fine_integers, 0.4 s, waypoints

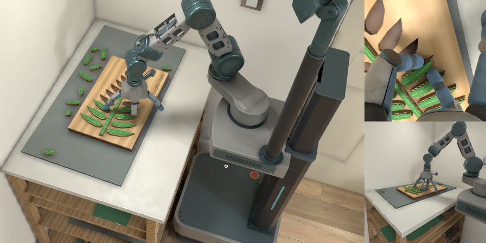R 491 84 51, 3 2 -100, -34 94 1, 15, tips 0 -17 157, 108 0 150, 0 17 157, -107 0 151. Base. Camera 91 1109 1491, 11 -58 -81, -95 -29 8
49051,8389,5131,-5398,30634,242,1483,0,-1686,15671,10751,0,15039,0,1697,15702,-10701,0,15057,0,0,0

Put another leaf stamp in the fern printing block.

49047,8411,5420,-5395,30637,237,2434,0,-2143,15861,10758,0,15033,0,2136,15902,-10707,0,15050,0,0,0
